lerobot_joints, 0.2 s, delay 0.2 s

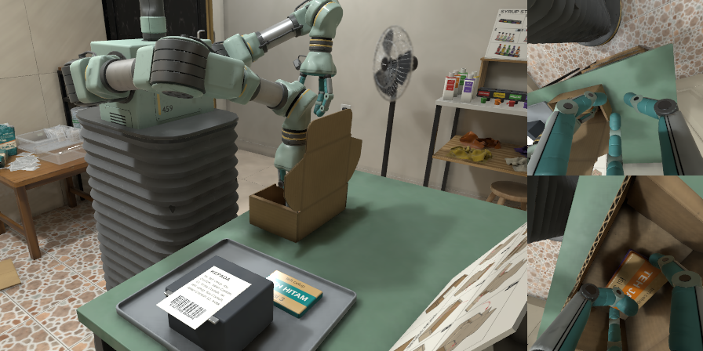R joints 102 10 -112 94 125 -82 106, 479 2 32, 0 0 -100, 100 -5 0, 83, tips 0 21 109, 56 30 149, -56 31 149. L joints 128 49 -111 119 146 -94 12, 407 203 206, 2 -14 -99, -17 97 -14, 29, tips 0 23 147, 19 -11 147, -20 -11 147. Torso joints 292. Base. Camera 949 -736 454, -56 74 -38, 80 60 1
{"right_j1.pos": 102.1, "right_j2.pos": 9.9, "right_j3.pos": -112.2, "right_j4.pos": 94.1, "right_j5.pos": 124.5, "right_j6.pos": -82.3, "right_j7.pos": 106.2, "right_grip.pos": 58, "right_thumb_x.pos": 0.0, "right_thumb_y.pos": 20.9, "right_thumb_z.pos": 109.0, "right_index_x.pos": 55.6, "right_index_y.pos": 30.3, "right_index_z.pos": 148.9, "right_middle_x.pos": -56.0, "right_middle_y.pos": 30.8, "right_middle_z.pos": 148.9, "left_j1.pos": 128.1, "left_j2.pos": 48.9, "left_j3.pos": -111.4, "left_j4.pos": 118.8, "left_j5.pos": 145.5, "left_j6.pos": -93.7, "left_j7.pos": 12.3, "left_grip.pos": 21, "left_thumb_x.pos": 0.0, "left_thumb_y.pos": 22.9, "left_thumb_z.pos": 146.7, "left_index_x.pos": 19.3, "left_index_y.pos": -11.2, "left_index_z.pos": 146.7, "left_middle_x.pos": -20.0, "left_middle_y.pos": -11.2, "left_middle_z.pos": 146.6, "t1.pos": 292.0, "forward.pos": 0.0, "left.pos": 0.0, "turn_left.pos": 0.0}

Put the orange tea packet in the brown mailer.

{"right_j1.pos": 102.1, "right_j2.pos": 9.9, "right_j3.pos": -112.2, "right_j4.pos": 94.1, "right_j5.pos": 124.6, "right_j6.pos": -82.3, "right_j7.pos": 106.2, "right_grip.pos": 66, "right_thumb_x.pos": 0.0, "right_thumb_y.pos": 20.9, "right_thumb_z.pos": 110.0, "right_index_x.pos": 63.1, "right_index_y.pos": 35.8, "right_index_z.pos": 148.0, "right_middle_x.pos": -63.5, "right_middle_y.pos": 36.4, "right_middle_z.pos": 148.0, "left_j1.pos": 128.1, "left_j2.pos": 48.9, "left_j3.pos": -111.4, "left_j4.pos": 118.8, "left_j5.pos": 145.5, "left_j6.pos": -93.7, "left_j7.pos": 12.3, "left_grip.pos": 21, "left_thumb_x.pos": 0.0, "left_thumb_y.pos": 23.1, "left_thumb_z.pos": 146.8, "left_index_x.pos": 19.6, "left_index_y.pos": -11.4, "left_index_z.pos": 146.8, "left_middle_x.pos": -20.6, "left_middle_y.pos": -11.5, "left_middle_z.pos": 147.0, "t1.pos": 292.0, "forward.pos": 0.0, "left.pos": 0.0, "turn_left.pos": 0.0}
